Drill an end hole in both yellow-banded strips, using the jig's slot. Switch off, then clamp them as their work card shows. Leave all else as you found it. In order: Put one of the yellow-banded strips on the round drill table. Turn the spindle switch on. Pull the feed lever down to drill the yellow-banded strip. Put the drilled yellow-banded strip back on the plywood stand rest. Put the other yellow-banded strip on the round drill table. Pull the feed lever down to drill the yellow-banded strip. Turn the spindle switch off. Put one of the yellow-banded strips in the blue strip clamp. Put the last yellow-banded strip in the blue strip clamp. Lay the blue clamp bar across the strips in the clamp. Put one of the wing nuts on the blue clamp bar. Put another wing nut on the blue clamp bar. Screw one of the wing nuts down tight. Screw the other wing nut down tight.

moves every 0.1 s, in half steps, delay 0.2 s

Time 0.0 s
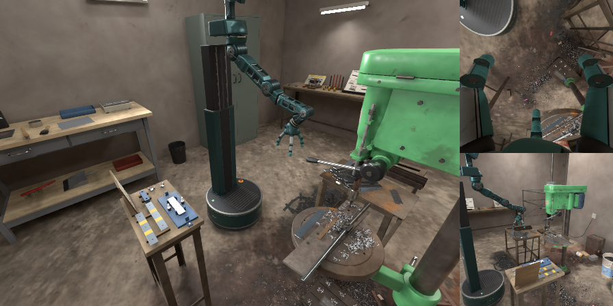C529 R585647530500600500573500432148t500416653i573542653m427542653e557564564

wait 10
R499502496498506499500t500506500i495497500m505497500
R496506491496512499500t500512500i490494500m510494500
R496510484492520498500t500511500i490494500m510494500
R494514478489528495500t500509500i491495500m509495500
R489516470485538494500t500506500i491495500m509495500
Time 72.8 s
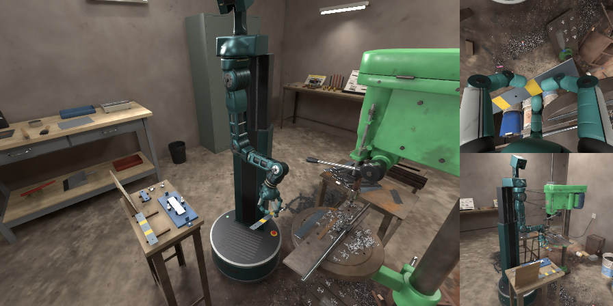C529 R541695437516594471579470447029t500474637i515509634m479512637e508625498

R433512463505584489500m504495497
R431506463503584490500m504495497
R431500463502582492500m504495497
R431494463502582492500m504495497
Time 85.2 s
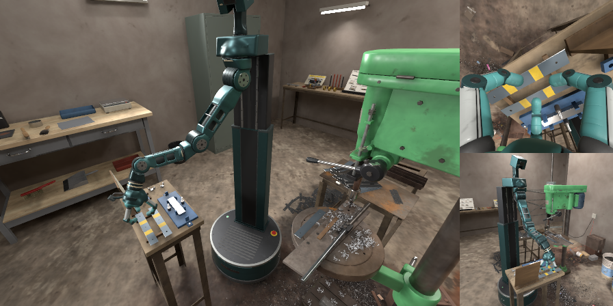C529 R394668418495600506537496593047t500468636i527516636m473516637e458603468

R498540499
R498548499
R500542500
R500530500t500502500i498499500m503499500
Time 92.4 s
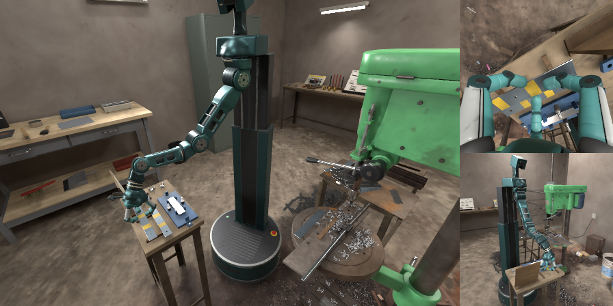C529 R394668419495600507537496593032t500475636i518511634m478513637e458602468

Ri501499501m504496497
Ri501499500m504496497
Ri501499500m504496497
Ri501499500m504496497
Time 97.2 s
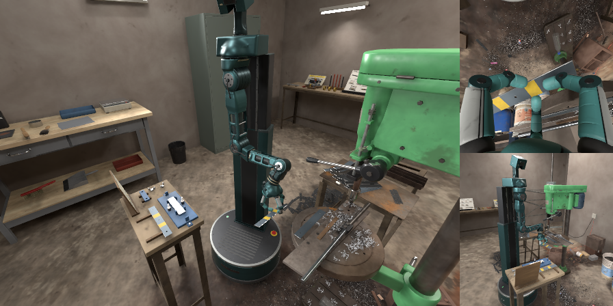C529 R555688445523594475596475493031t500475637i518510634m477513637e508625499

R602458552493420517500t500504497i501499500m504495497
R605466555497422520500i501499500m504495497
R605476557500426523500i501499501m504495497
R597488555503432526500i501499501m504495497
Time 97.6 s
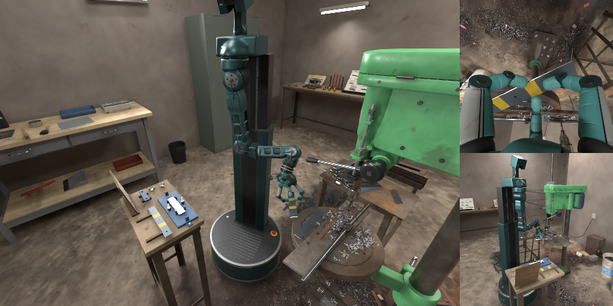C529 R579678457523596485582489557031t500475637i518510634m477513637e518625497

R580500550508440525500i501499501m504495497
R561512541510450523500i501499500m504495497
R543516532511462520500i501499500m504495497
R531516523508472515500i501499500m504495497
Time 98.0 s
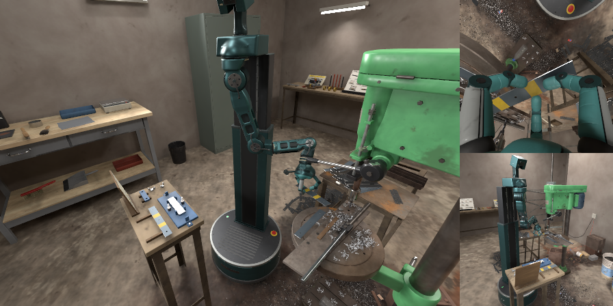C529 R597678468508600497549498587031t500475636i518510634m477513637e535620496

R519512515506482510500i501499500m504495497
R512506509505488505500i501499501m504495498
Ri501499501m504495498
Ri501499501m504495497
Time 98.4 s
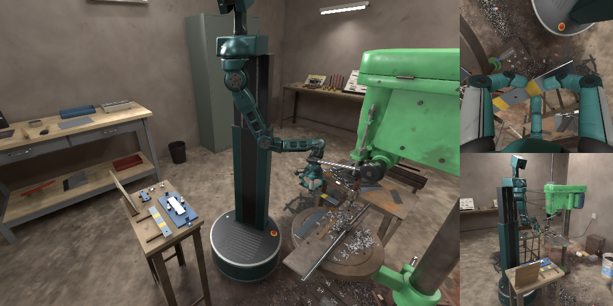C529 R601681472499600503536498593031t500475636i518510634m477513637e543617496

Ri501499501m504495497
Ri501500501m504495497
Ri501500501m504495497
Ri501499500m504495497
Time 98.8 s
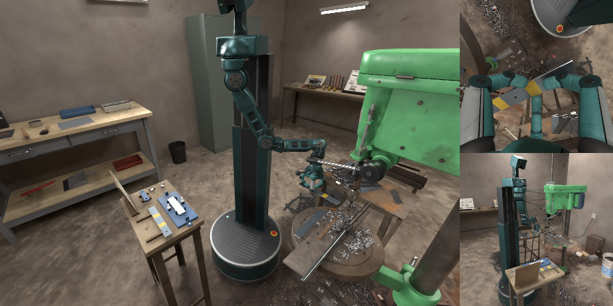C529 R601681472499600504535497594031t500475636i518510635m477513637e543617496

Ri501499500m504495497
Ri501500500m504495497
Ri501500501m504495497
Ri501500501m504495497
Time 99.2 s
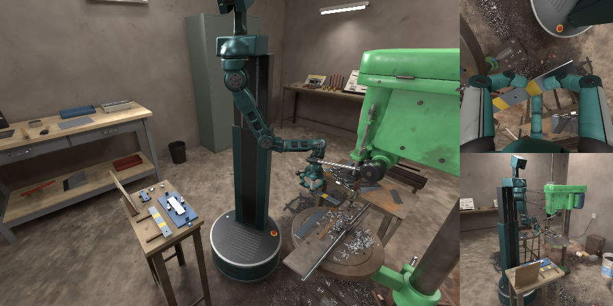C529 R601681472499600504535497594031t500475636i518510634m477513637e543617496

Ri501500501m504495497
Ri501500500m504495497
Rt500504498i501500500m504495497
Ri501500500m504495497
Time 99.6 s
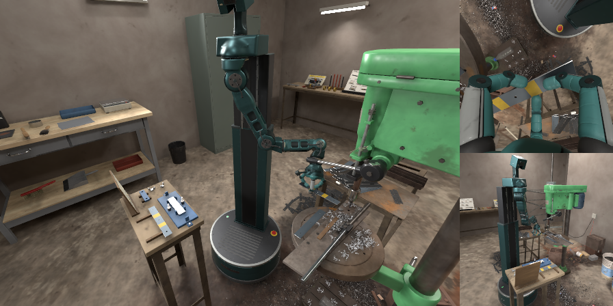C529 R601681472499600504535497594031t500475636i518510634m477513637e543617496

Ri501500501m504495497
Ri501500501m504495497
Ri501500501m504495497
Ri501499501m504495497
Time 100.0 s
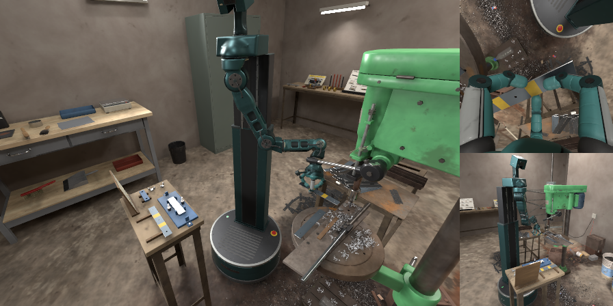C529 R601681472499600504535497594032t500475637i518511634m477513637e543617496

Rm504495497
Rm504495497
Ri501499500m504495497
Rm504495497
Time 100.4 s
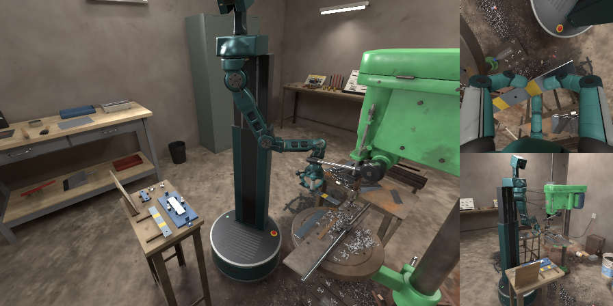C529 R601681472499600504535497594032t500475637i518511635m477513637e543617496

Rm504495497
Rm504495496
Rm504495497
Rm504495497
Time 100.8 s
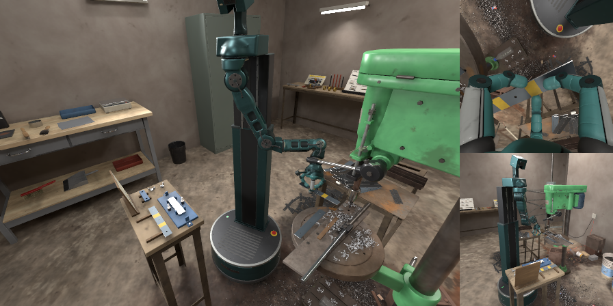C529 R601681472499600504535497594032t500475637i518511634m477513637e543617496

Rm504495497
Rm504495497
Rm504495497
Rm504495497
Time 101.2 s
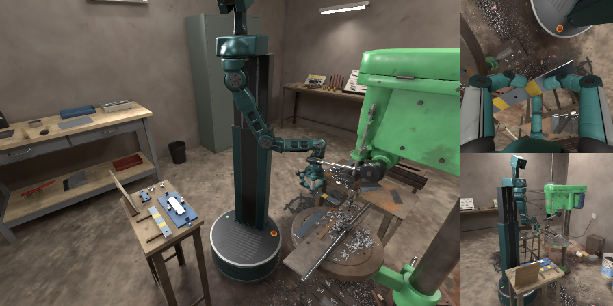C529 R601681472499600504535497594032t500475637i518511634m477513637e543617496

Rm504495497
R500500500m504495497
R503502497499498502500m504495497
R508504494501496502500m504495497
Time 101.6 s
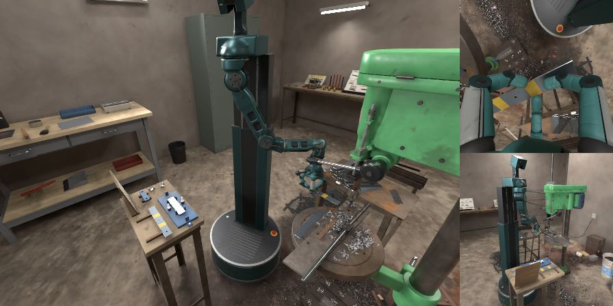C529 R601681472499600504535497594032t500475637i518511634m477513637e543617496

R509504490m504495497
R509502490502498501500m504495497
R506500491m504495497
R503502495m504495497
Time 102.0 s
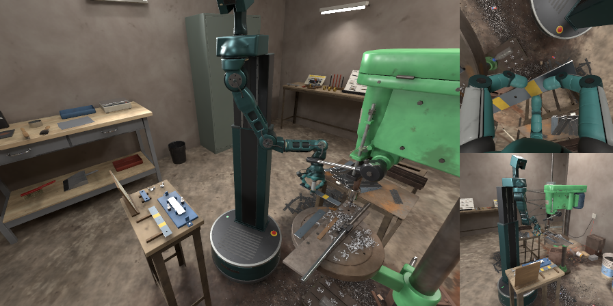C529 R603682471498600505533496594032t500475637i518511634m477513637e545616495

R503504497501502502500m504495497
R505502495m504495497
R508500492500500500500m505495497
R506502491m505495497
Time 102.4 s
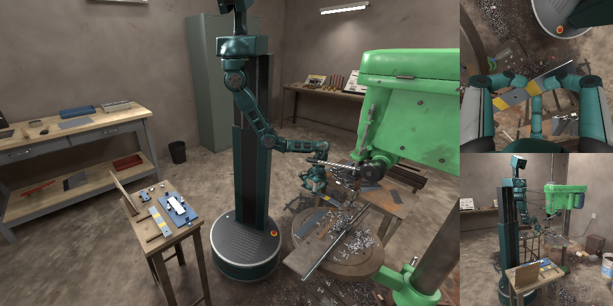C529 R604683470496600506534496594032t500475637i518511634m477513637e548614494

R504500493m505495497
Rm505495497
Rm505495497
Rm505495497
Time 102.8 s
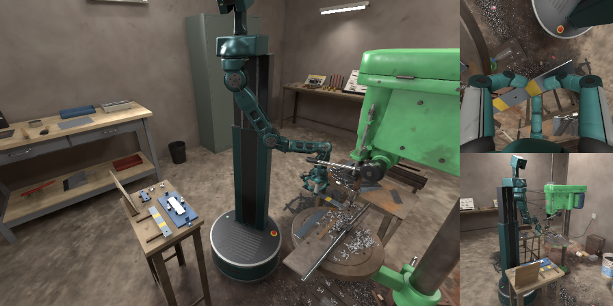C529 R605683468496600506533496594032t500475637i518511634m478513637e549614493

Rm505495497
Rm505495497
Rm505495497
Rm505495497
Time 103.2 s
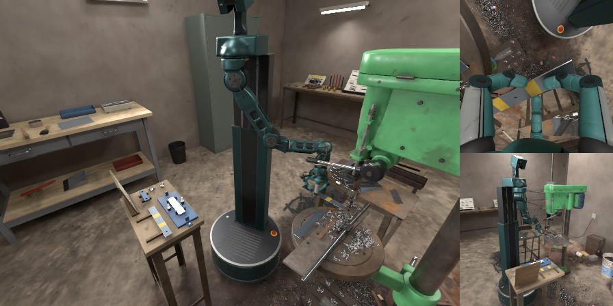C529 R605683468496600506533496594032t500475637i518511634m477513637e549614493

Rm505495497
Rm505495497
Rm505495497
Rm505495497
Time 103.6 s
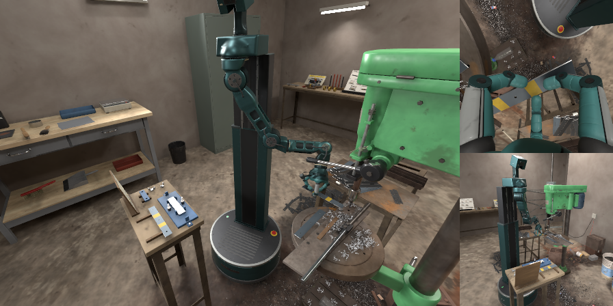C529 R605683468497600506533496594032t500475637i518511634m478513637e549614493

Rm505495497
Rm505495497
Rm505495497
Rm504495497
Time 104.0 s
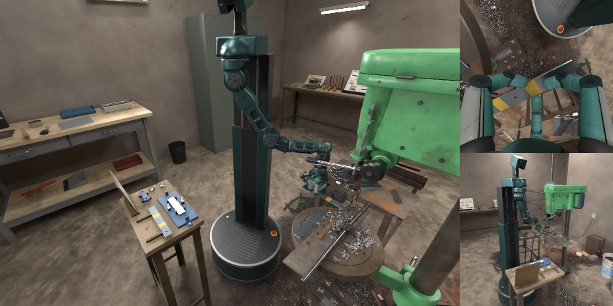C529 R605683468497600506533496594031t500475637i518511634m478513637e549614493

Rm504495497
Rm504495497
Rm504495497
Rm504495497
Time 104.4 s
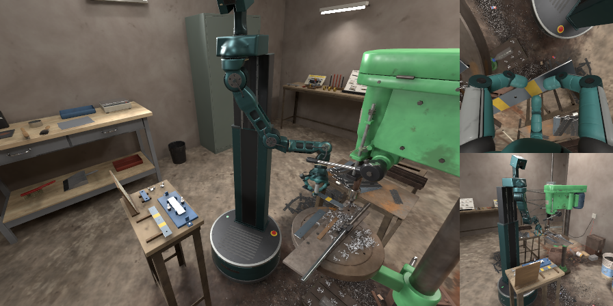C529 R605683468496600506533496594031t500475637i518511634m478513637e549614493

Rm504495497
Rm504495497
Rm504495497
Rm504495497
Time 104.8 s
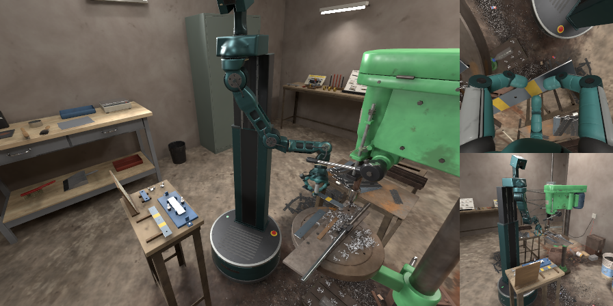C529 R605683468497600506533496594031t500475637i518511634m478513637e549614493

Rm504495497
Rm504495497
Rm504495497
Rm504495497
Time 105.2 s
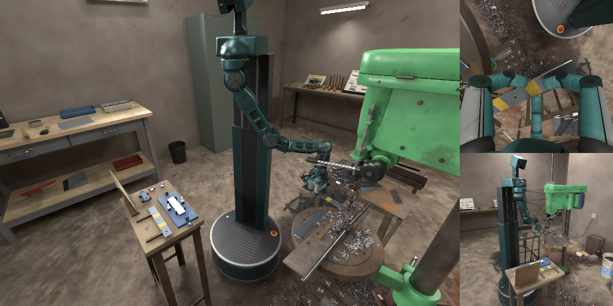C529 R605683468497600506533496594031t500475637i518511634m478513637e549614493

Rm504495497
Rm504495497
R505500495m504495497
R511502489m504495497
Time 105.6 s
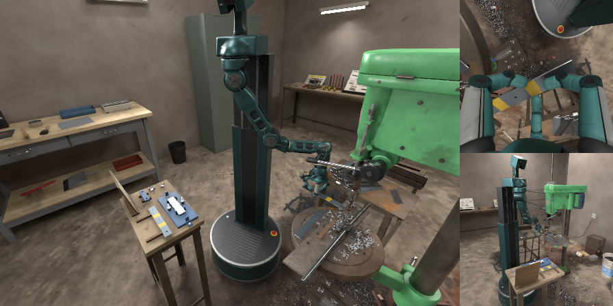C529 R605683468497600506533496594031t500475637i518511634m478513637e549614493

R515502481499500498500m504495497
R518502478497500497500m505495497
R521500477497500497500m505495497
R519500476497500497500m505495497
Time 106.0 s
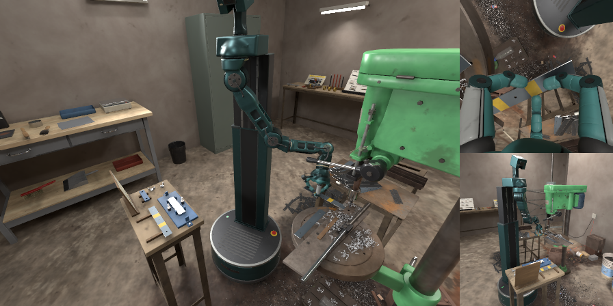C529 R608684465498600505533496594031t500475637i518511634m478513637e552612492

R518500478497500497500m505495497
R515500481m504496497
R512500485498500499500m504496497
R509500490m504496497
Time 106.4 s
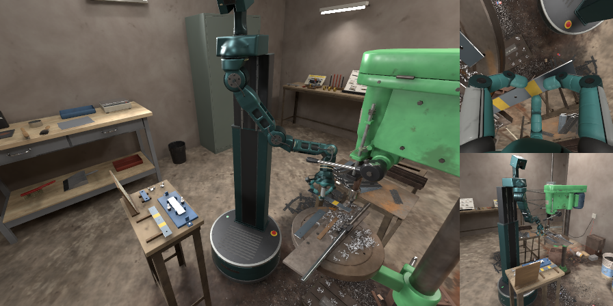C529 R612684460499600503533497594031t500475637i518511634m478513637e556608489

R506500491499500498500m504496497
R506500493m504496497
Rt500503498m505496497
R503498495498500499500m504496497
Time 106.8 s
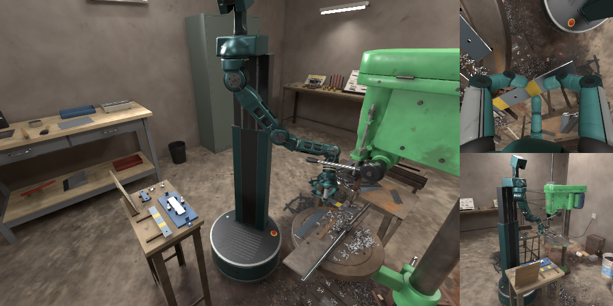C529 R613685458500600503533498594031t500475637i518511634m477513637e558607488

Rm505496497
Rm504496497
Rm504496498
Rm504496498
